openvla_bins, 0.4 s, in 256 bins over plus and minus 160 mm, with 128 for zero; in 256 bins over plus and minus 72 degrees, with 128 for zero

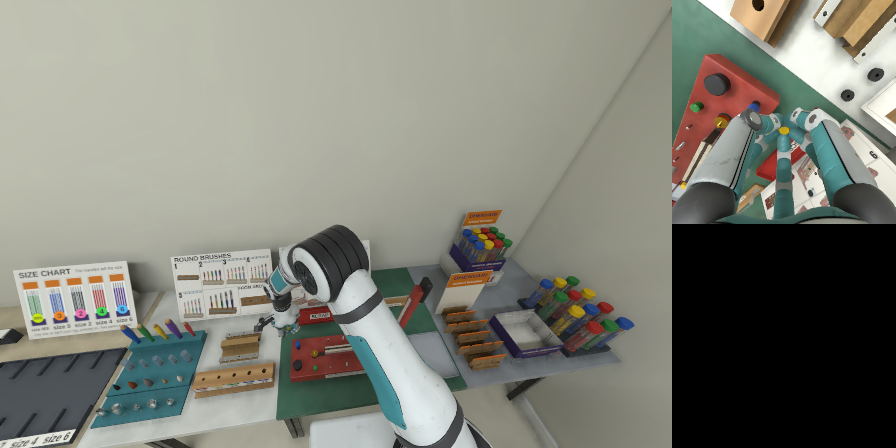R -183 397 854, 0 81 59, 19 -58 79, 10, tips 0 -13 146, 13 -4 146, 8 11 146, -8 11 146, -12 -4 146. Base. Camera 956, 0 -80 -60

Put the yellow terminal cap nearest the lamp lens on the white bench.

81 141 172 128 128 128 0 128 128 128 128 128 128 128 128 128 128 128 128 128 128 128 128 128 128
